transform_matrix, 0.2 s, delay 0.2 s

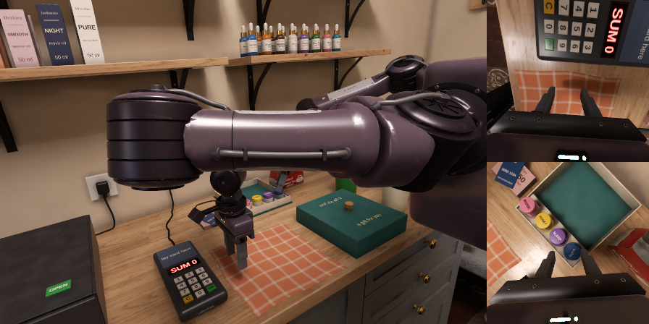R 631 21 75, 21 27 -94, 79 -62 0, 50. L 392 332 57, 1 0 -100, 100 -1 1, 50. Base. Camera -105 563 478, 83 -45 -32, -50 -86 -8
right matrix: 0.580 0.786 0.212 0.631 0.740 -0.618 0.267 0.021 0.341 0.002 -0.940 0.075; gripper: 0.050
left matrix: 0.008 1.000 0.005 0.392 1.000 -0.008 0.003 0.332 0.003 0.005 -1.000 0.057; gripper: 0.050
base: 0.000 0.000 0.000

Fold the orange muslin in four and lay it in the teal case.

right matrix: 0.414 0.899 0.139 0.552 0.868 -0.436 0.236 0.054 0.273 0.023 -0.962 0.078
left matrix: 0.009 1.000 0.005 0.392 1.000 -0.009 0.003 0.332 0.003 0.005 -1.000 0.057
